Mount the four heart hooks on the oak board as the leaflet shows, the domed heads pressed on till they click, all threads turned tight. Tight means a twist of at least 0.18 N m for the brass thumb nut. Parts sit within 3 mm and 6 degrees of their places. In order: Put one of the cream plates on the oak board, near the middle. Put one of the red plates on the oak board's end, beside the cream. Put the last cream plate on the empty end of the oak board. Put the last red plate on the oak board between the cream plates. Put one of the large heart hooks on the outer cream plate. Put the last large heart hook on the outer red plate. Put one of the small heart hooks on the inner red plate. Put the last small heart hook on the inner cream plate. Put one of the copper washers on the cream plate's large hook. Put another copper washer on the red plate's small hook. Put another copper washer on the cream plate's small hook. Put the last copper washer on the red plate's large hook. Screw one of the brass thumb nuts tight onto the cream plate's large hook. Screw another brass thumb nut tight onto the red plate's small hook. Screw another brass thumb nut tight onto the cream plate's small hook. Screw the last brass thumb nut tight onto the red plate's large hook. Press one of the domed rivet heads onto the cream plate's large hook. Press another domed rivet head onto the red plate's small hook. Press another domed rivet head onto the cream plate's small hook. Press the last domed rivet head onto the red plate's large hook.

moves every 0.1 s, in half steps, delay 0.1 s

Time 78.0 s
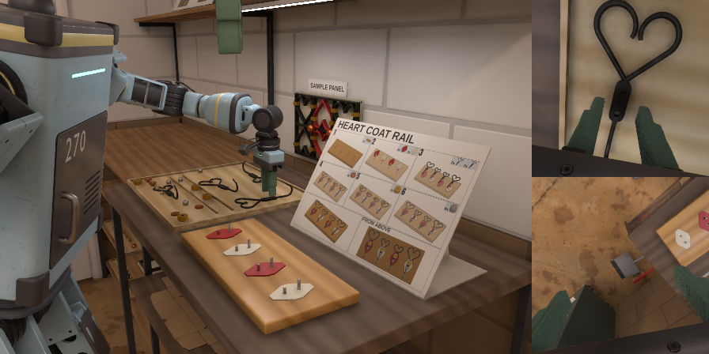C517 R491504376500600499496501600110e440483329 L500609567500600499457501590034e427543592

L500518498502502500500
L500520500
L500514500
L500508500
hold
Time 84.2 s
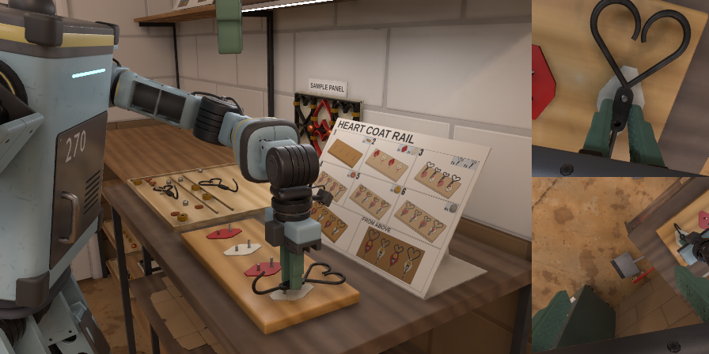C517 R491504376500600499496501600110e440483329 L509607432500600500548500412017e473544500

L500510500
L500508500
L500506500
L500504500
hold
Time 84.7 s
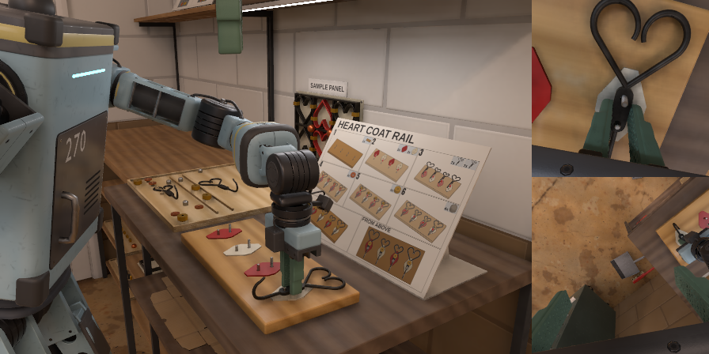C517 R491504376500600499496501600110e440483329 L509610432500600500548500412017e472545499

hold
L500502500502500500510
hold
hold
hold
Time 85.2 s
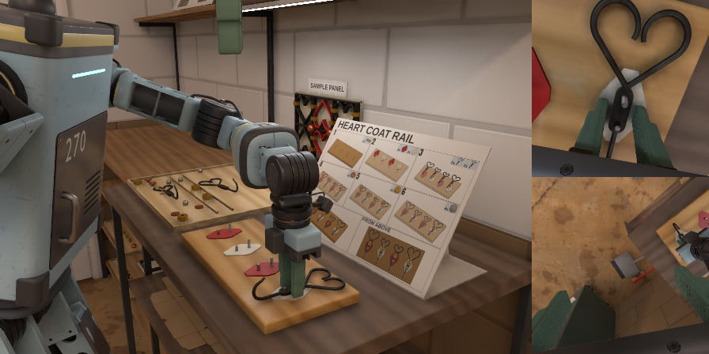C517 R491504376500600499496501600110e440484329 L509610432500600501548501412027e472545499

L499488504
L498468511
L490458532500496500507
L477460563500490500500
L469472589500482500500
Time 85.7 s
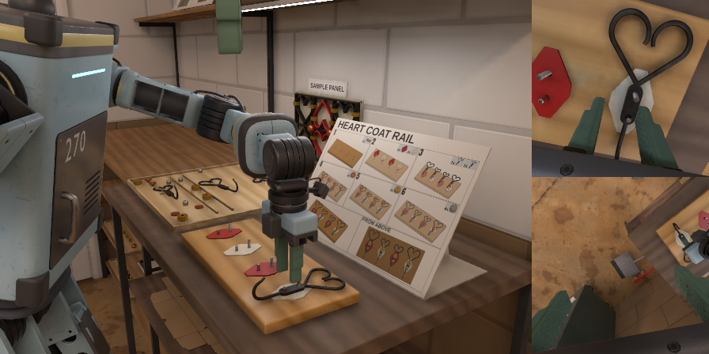C517 R491504376500600500496500600110e440483329 L507603437500600501550500414034e474543504

L467488599500472500500e503504615
L464498602500466502500e492506613
L464500604500466502500
L464500602500466502500
L462504602500464502500
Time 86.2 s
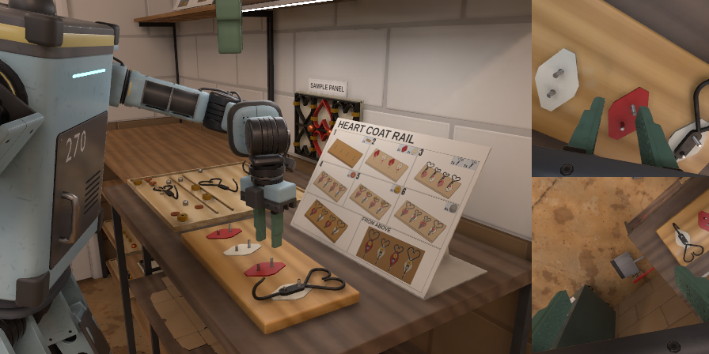C517 R491504376500600500496500600110e440484329 L498600465501600500572500430034e473545534

L464502604500464502500
L464502604500466502500
L462502604500466500500
L464500602500466500500
L464500602500464502500
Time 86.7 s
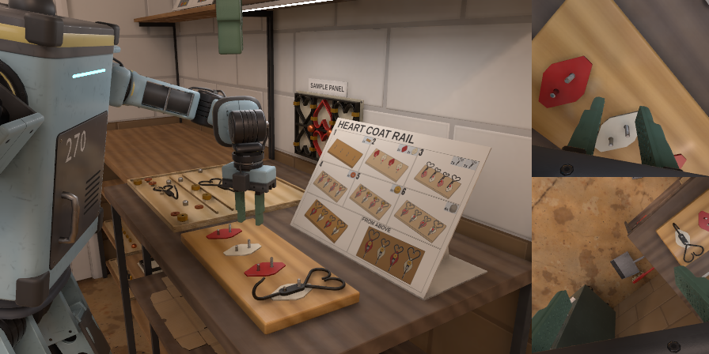C517 R491504376500600500496500600110e440484329 L488600493501600500591499458034e461547562

L464502602500464502500e432482583
L464504602500466500500e425476581
L464504602500466500500
L466504602500466502500
L464504602500466502500
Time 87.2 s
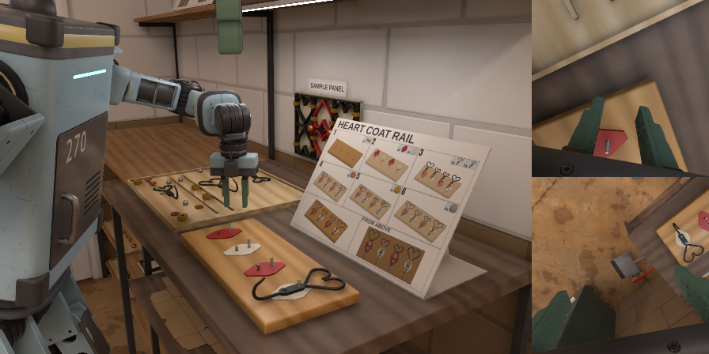C517 R491504376500600500496500600110e440484329 L478601521501600500600499490034e440542585

L463504600500466500500
L463504600500466500500
L466504602500466502500
L468504601500466500500
L470504603500466500500
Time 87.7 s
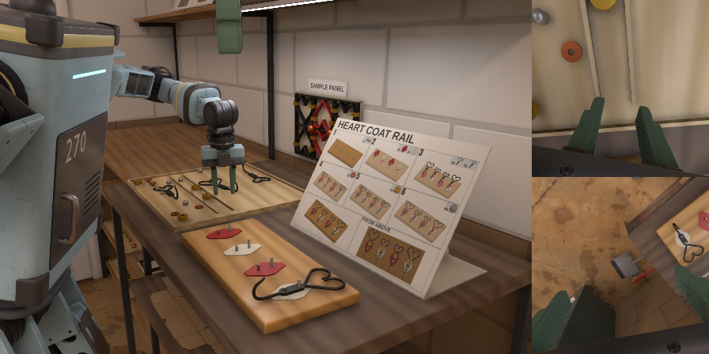C517 R491504376500600500496500600110e440484329 L468602549500600500597500523034e415532599

L472504605502466500500
L478504606502466500500
L487504606500466500500
L497510606500466500500
L504522603500470500500
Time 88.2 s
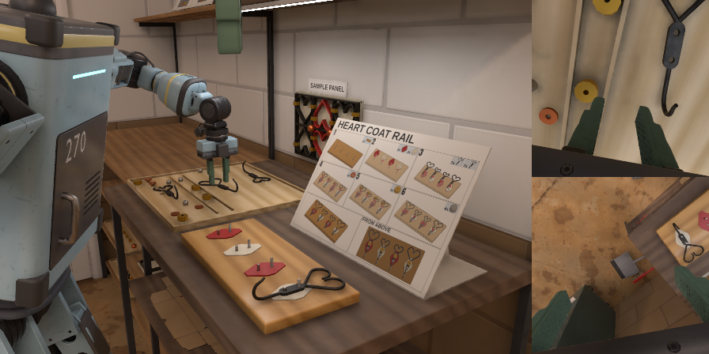C517 R491504376500600500496500600110e440484329 L463603578500600500585500553034e396521602

L506526588500478500500
L506524568
L503516540
L501506516
hold
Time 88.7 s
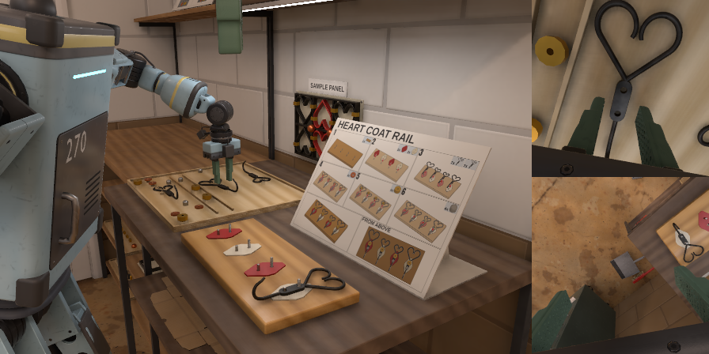C517 R491504376500600499496501600110e440484329 L464609597500600500577500563034e395520602

hold
hold
L502508498
L502518498
L500522498
L498518500
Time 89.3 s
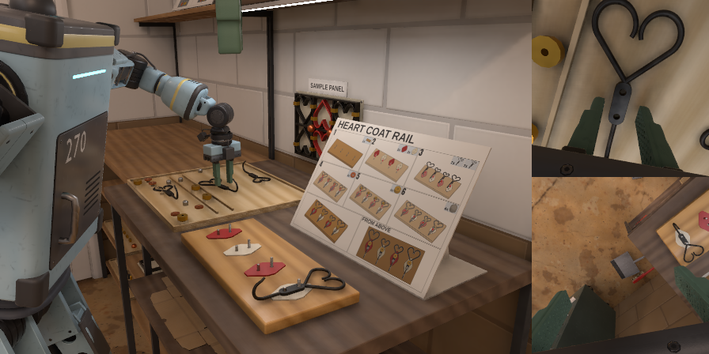C517 R491504376500600499496501600110e440484329 L464611596500600500577500563034e395521602

L500512500
L500506500
hold
hold
L500500500500500500474
hold
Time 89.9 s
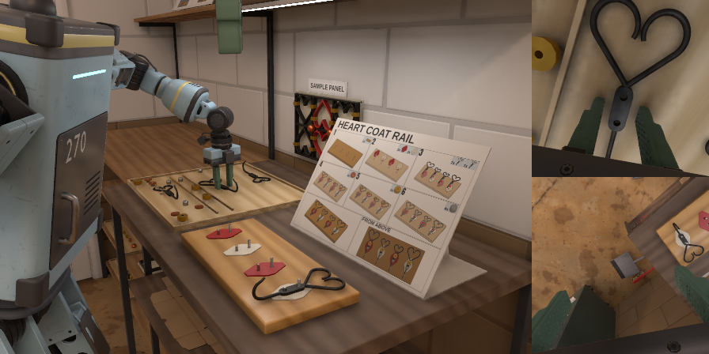C517 R491504376500600499496501600110e440484329 L464614596500600500577500563034e396522602

hold
hold
hold
hold
L501484486500502500500
L502470467500506500500
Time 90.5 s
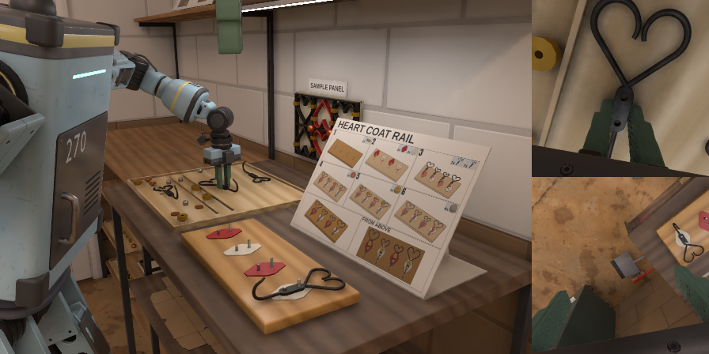C517 R491504376500600499496501600110e440484329 L464613596500600500577500563018e396522602

L501466437500526500500
L500472409500548500500
L503482394500560500500
L502492390500562502500
L502496390500564502500
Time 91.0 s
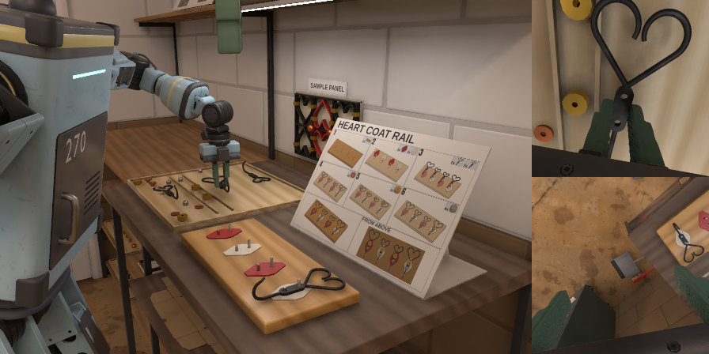C517 R491504376500600499496501600110e440484329 L464606574501600500595499530017e397522602

L502494390498564500500e550528493
L502494390498564500500
L504492389500564500500
L502496388500564502500
L504494389500564500500
